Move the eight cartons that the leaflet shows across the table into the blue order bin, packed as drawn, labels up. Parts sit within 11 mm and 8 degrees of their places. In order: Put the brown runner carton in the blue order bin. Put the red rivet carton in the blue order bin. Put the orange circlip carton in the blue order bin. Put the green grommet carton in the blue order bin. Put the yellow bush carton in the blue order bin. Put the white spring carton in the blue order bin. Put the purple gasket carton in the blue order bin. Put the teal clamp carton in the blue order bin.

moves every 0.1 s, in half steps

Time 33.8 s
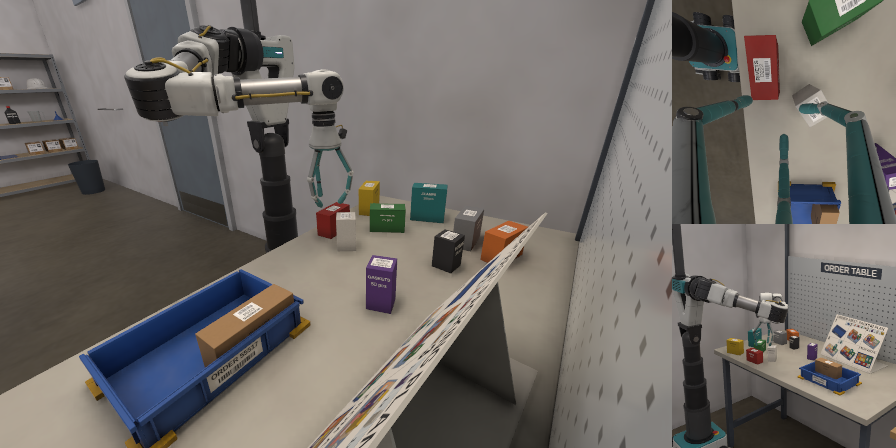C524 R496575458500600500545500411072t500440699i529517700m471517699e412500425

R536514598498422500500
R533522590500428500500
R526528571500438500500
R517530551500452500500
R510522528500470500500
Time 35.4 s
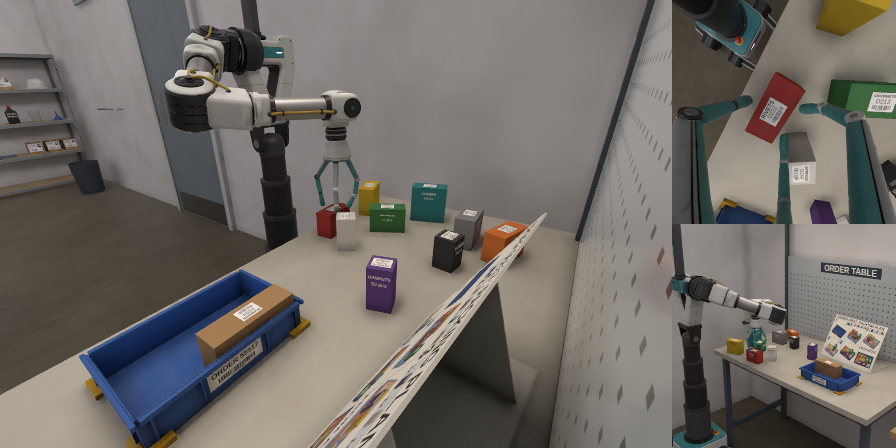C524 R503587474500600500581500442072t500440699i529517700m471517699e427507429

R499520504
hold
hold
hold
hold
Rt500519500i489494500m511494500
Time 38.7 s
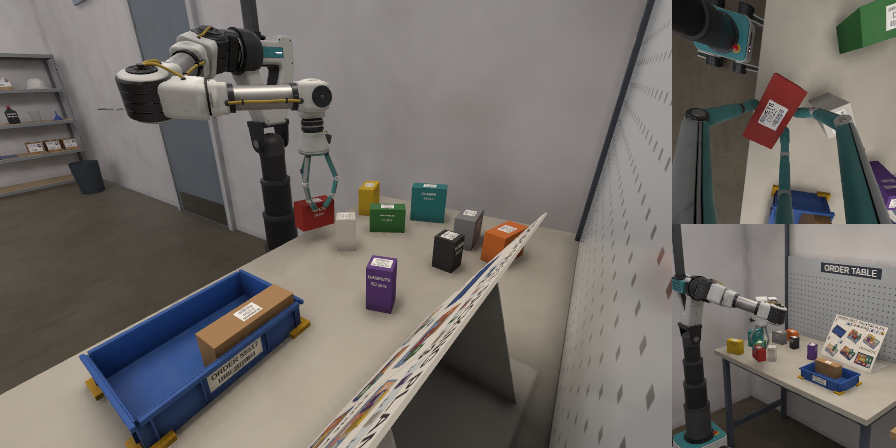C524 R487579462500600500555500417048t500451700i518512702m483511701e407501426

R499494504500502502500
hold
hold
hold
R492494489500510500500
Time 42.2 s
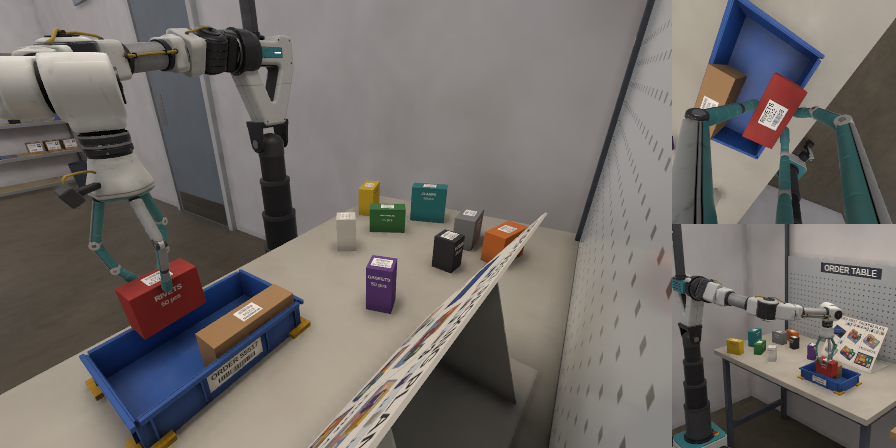C524 R424571359500600501421499561047t500451700i518512702m483511701e371485431

hold
hold
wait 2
R501490504498500498500
hold
hold
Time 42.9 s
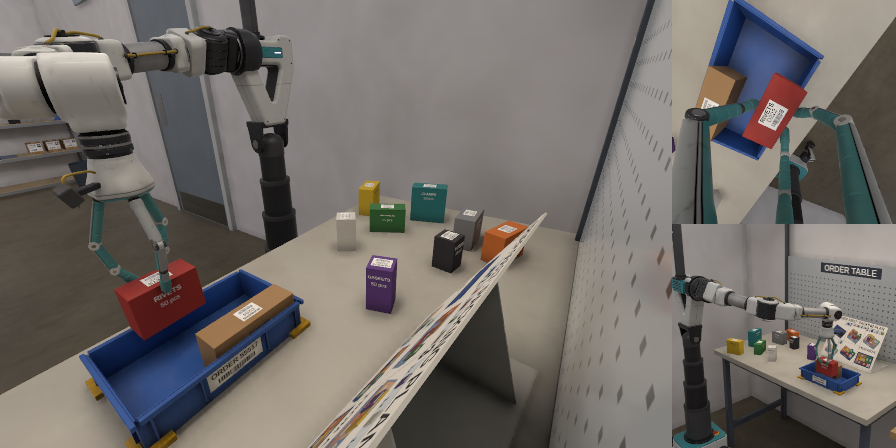C524 R424571359500600501421500561047t500451700i518512702m483511701e371485431

hold
hold
R501496504498500502500
R499502506497502504500
R501510506
R501518506497500504500
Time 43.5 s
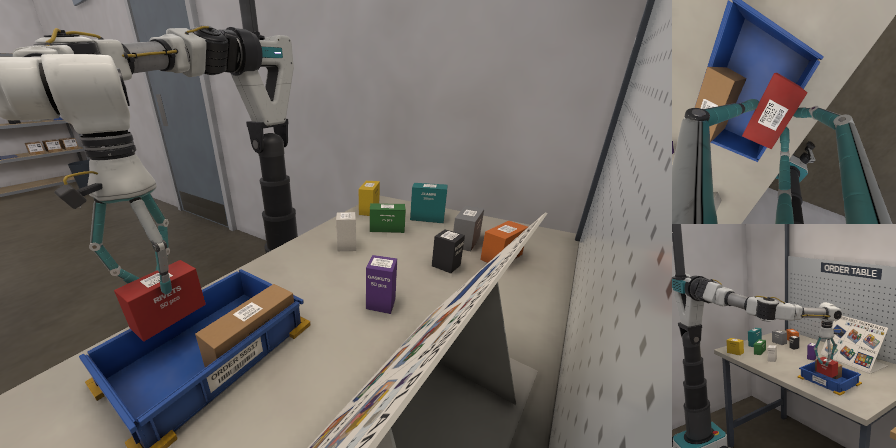C524 R424572359499600500421499562047t500451700i518512702m483511701e371485431

R499530504498500502500
R499540504
R497550504
R499552504
R499550504
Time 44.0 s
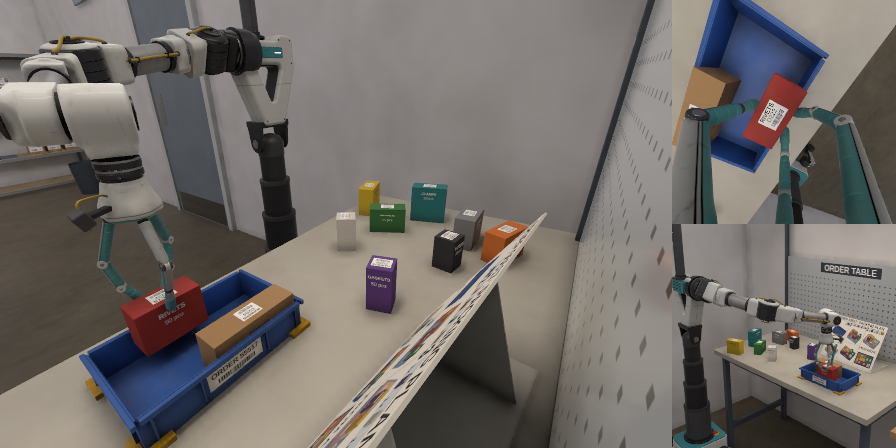C524 R423581359498600499421499562047t500451700i518512702m483511701e373488430

R501542504
R499532504
R499522504
hold
hold
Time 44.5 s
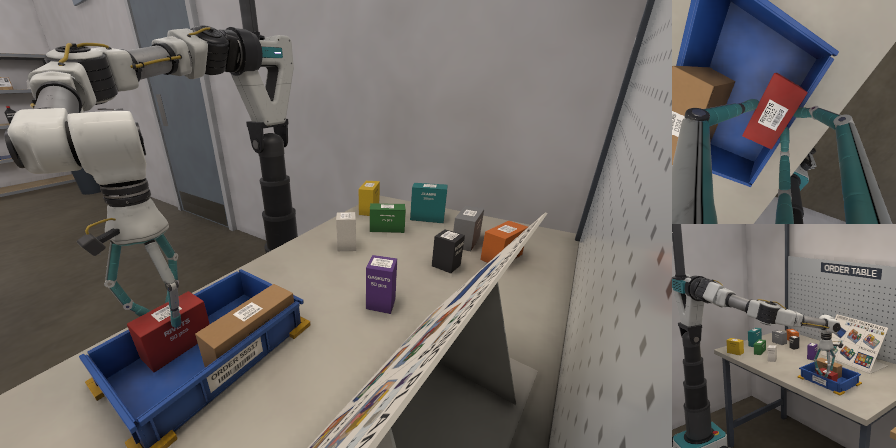C524 R423588359498600499421499562047t500451700i518512702m483511701e374491430

hold
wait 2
Rt500487500i512507500m488507500
Rt500479499i511506500m489506500
Rt500479499i511506500m489506500
R499500504t500490499i509505499m489507499
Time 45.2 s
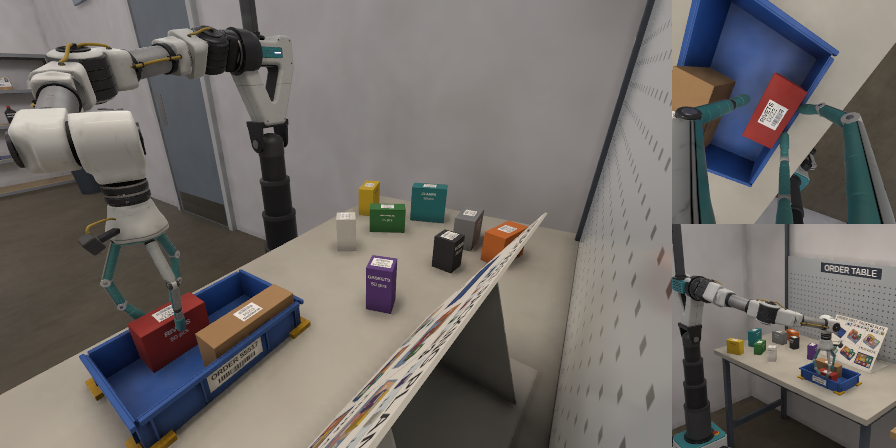C524 R424588359498600499421499562075t500432699i528517702m473517701e374490430

Rt500504500i504502498m495503499
Rt500508501i501500499m498500499
Rt500508501i499498499
hold
Rt500502500
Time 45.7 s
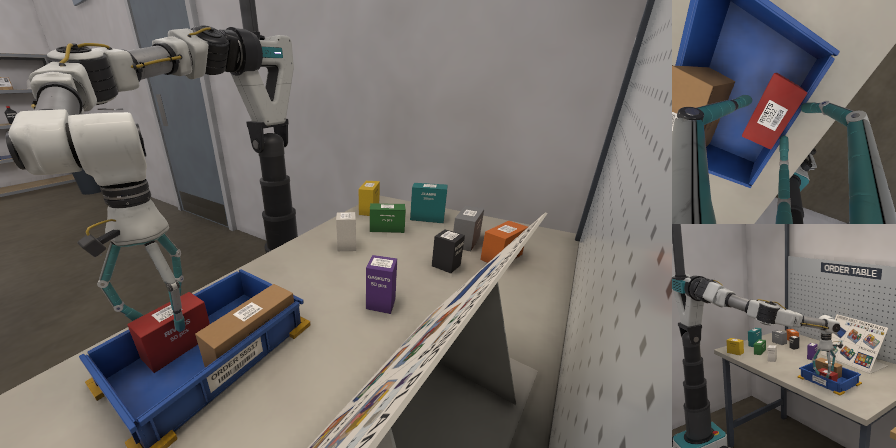C524 R423589359498600499421499562075t500440700i531518700m469518700e374491430

hold
hold
R501480504
R505462507
R530446519500504500500
R558442533500506500500
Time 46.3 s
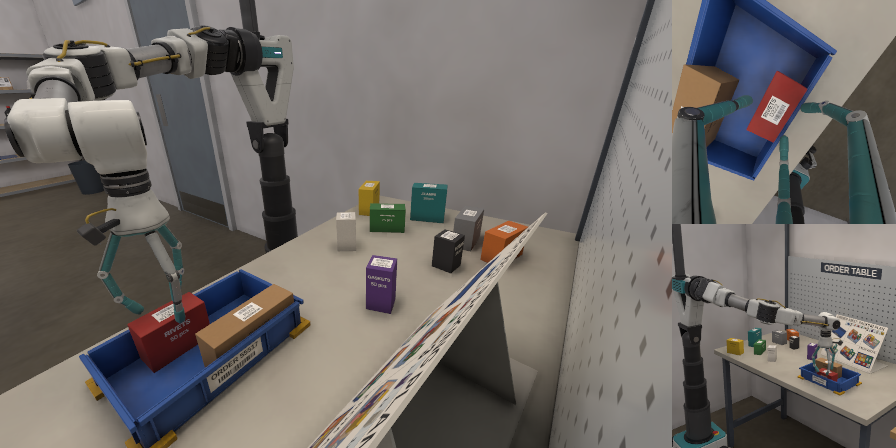C524 R426584360498600499422499562075t500440700i531518700m469518700e373489430

R594448546500514500500
R617458558500520500500
R632468564500524500500
R636474567500526500500
R637478569500526500500
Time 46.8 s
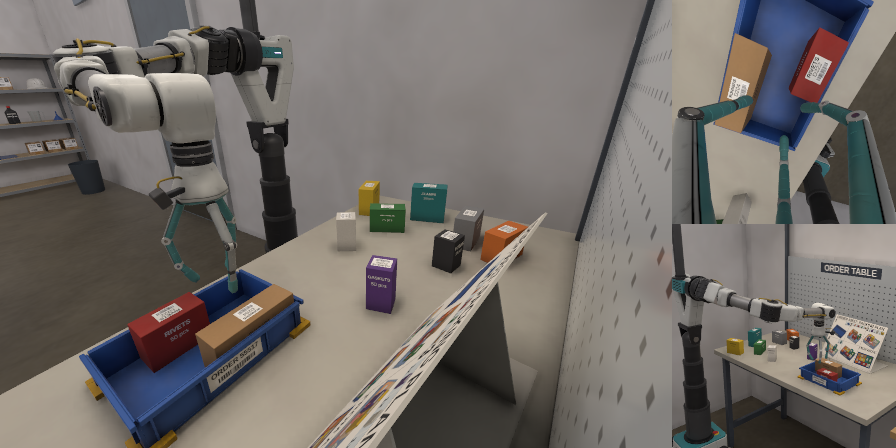C524 R449577371498600499432499573075t500440700i531518700m469518700e380490428

R637482569500526500500
R639484569500526498500e582514482
R639486569500526500500
R639486569500526498500
R639486569500528500500
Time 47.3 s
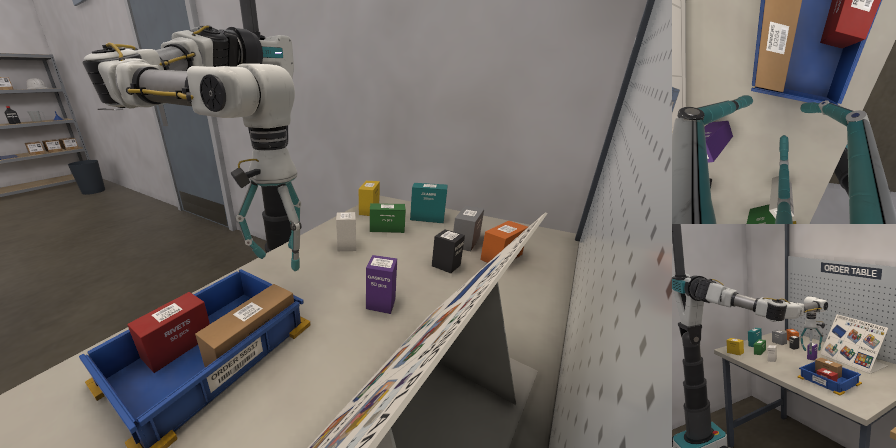C524 R477574384498600499446500584075t500440700i531518700m469518700e396493425

R638486567500528500500
R637488569500528500500
R637488569500526498500
R637490569498526498500
R637492569498526498500
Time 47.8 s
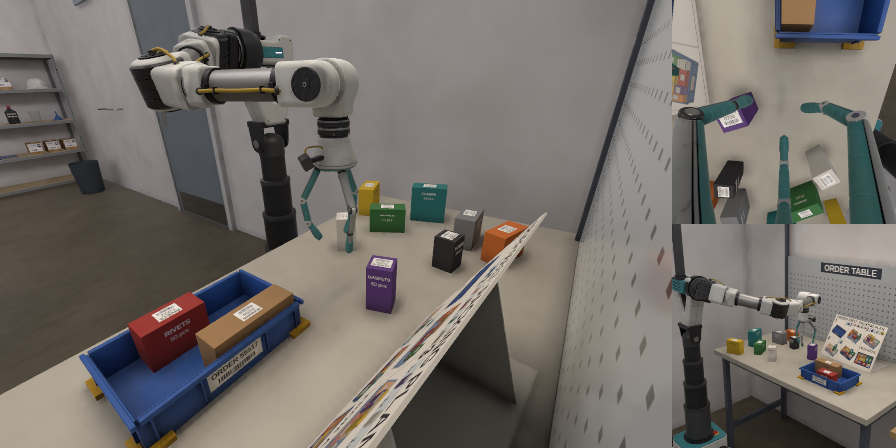C524 R504573397499600500463500593075t500440700i531518700m469518700e418495424

R639494569498526500500
R639498569500526500500
R637504569500526500500
R626510563498524498500
R611520557498522498500
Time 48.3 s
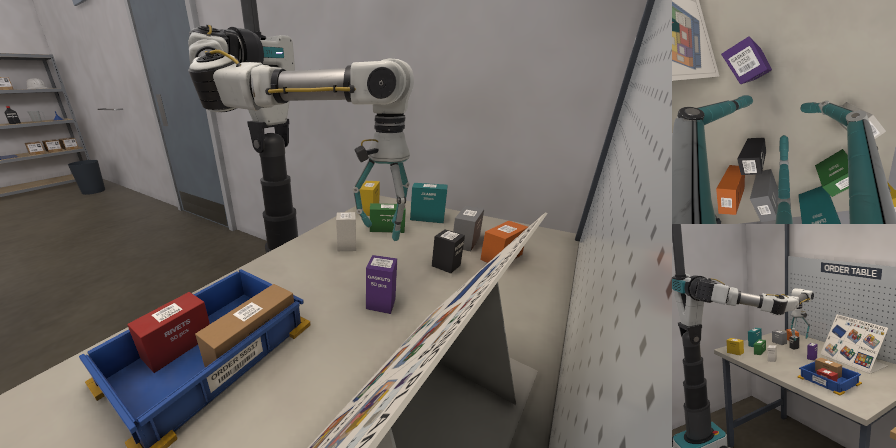C524 R531574410499600500480500598075t500440700i531518700m469518700e443497430

R581526542498518498500
R552530528500514498500
R526522516
R511512508
hold
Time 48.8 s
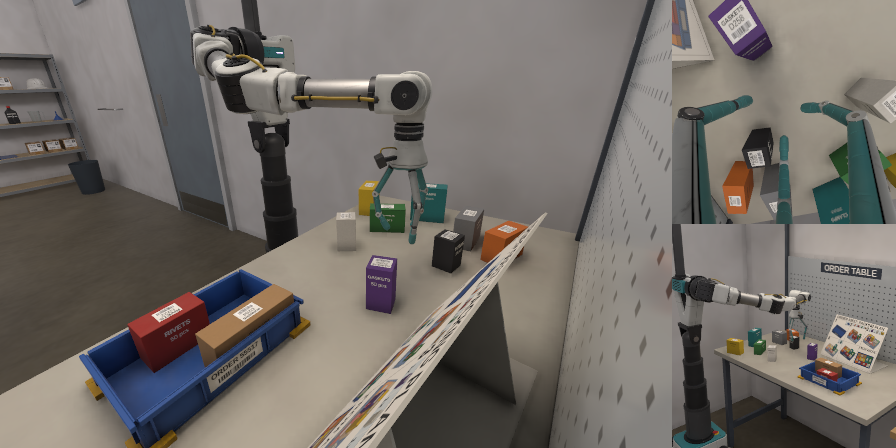C524 R540578414499600500487500599075t500440700i531518700m469518700e454499436

R499500504498500500500
hold
R499498504
B502498504
B506492514
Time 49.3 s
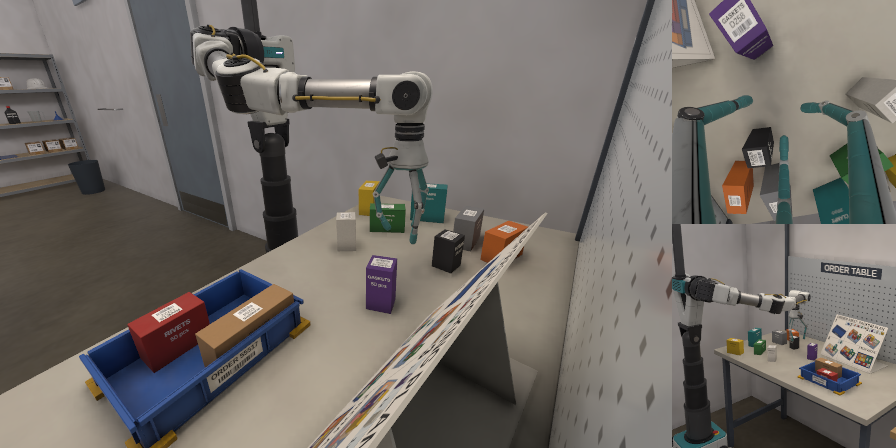C524 R541578415500600499486501599075t500440700i531518700m469518700e454499435

B513484529
B521476545
B527470557
B531465567
B534463572
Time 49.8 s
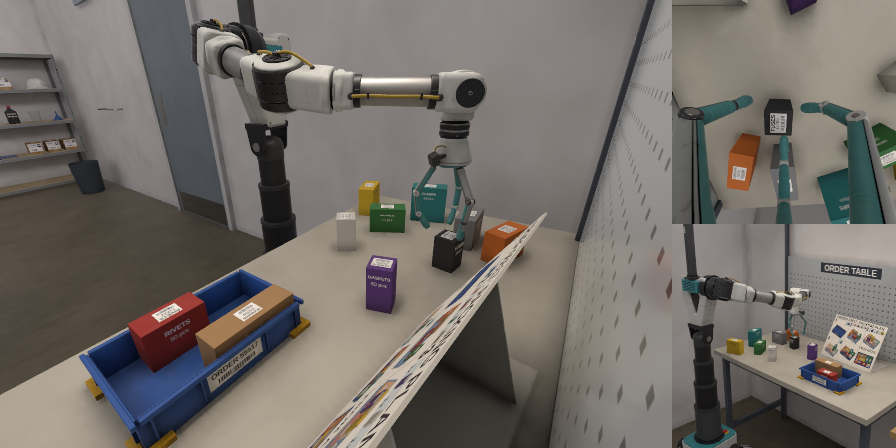C524 R568579417500600500468500595075t500440700i531518700m469518700e475499423

B536463574
B534465572
B531467566
B526472556
B520478543
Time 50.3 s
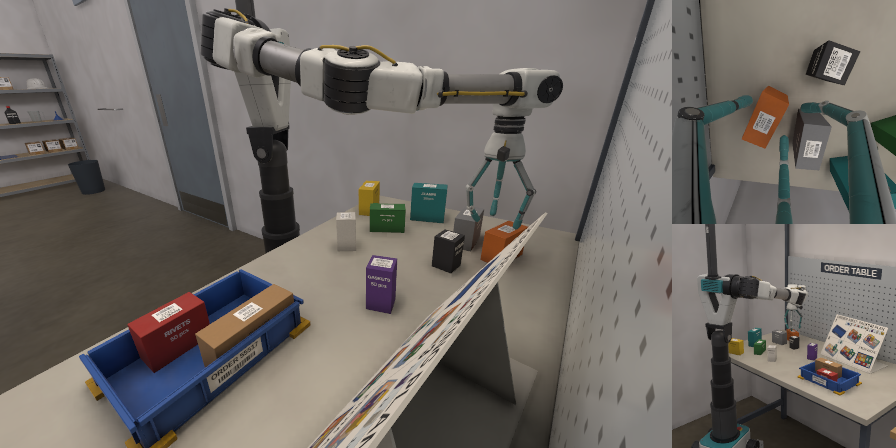C524 R600579428500600500446500584075t500440700i531518700m469518700e510499412

B513486528
B506493513
hold
hold
hold
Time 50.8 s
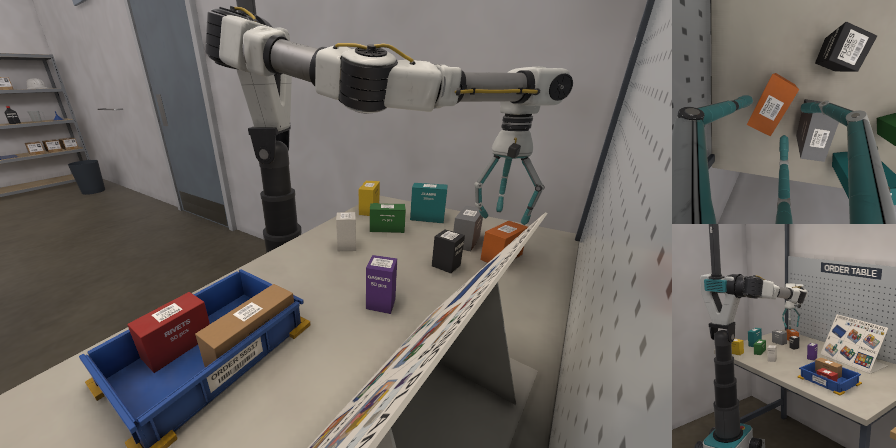C524 R605578431500600499443501582075t500440700i531518700m469518700e518499411

hold
hold
hold
hold
hold
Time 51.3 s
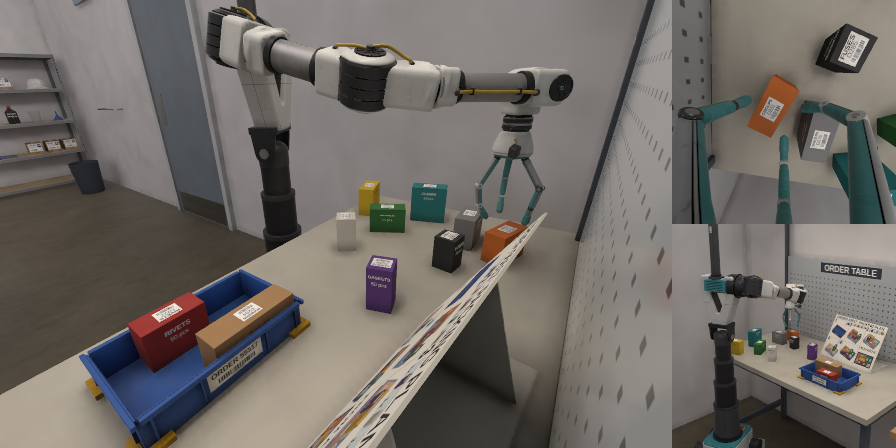C524 R604579430500600499443500583075t500440700i531518700m469518700e518499410

hold
R501506504
R505514505
R507528505
R507538505
R503542505
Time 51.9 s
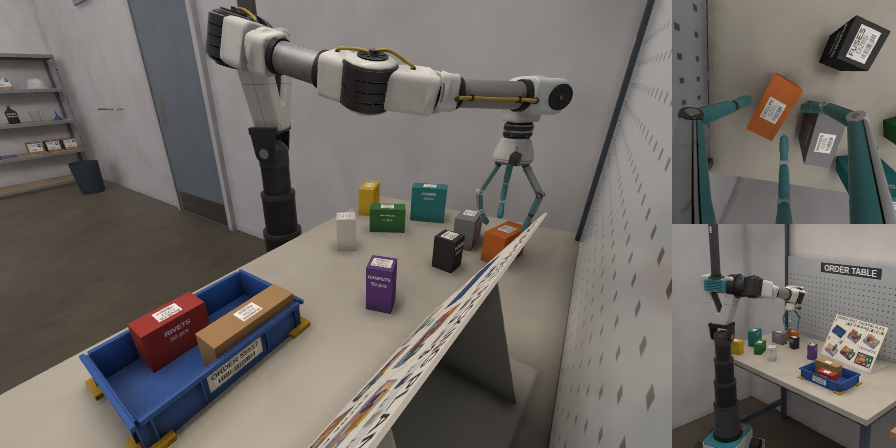C524 R606584431500600499443500583075t500440700i531518700m469518700e519500413

R501540504
R499532504
R497524504
R498514502
hold
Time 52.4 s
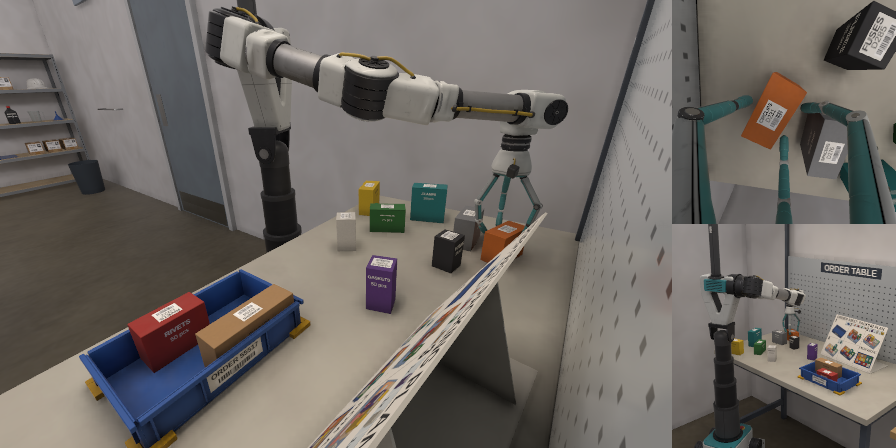C524 R606589431500600499444500583075t500440700i531518700m469518700e519503415

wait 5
R498498502
hold
R496498499
hold
hold
hold
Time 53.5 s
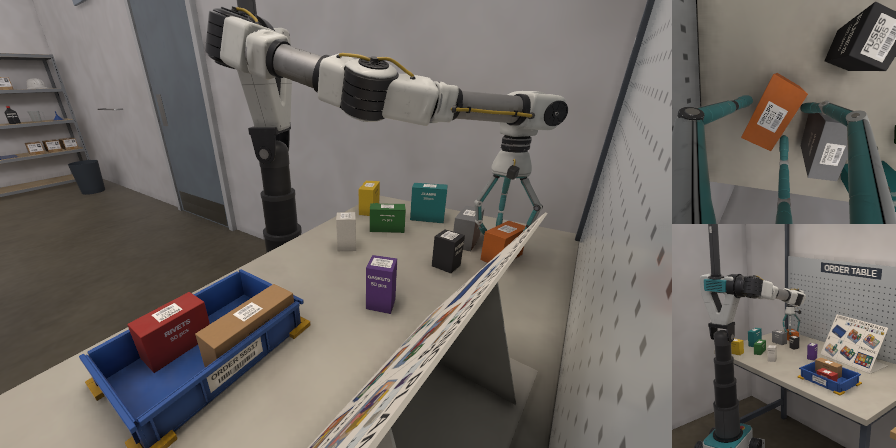C524 R606590431500600499443500582075t500440700i531518700m469518700e519503415

hold
Rt500520500i488494500m512493500
hold
Ri488493500m512493500
Rt500513499i489492499m512492499
Rt500519497i489490498m511490498
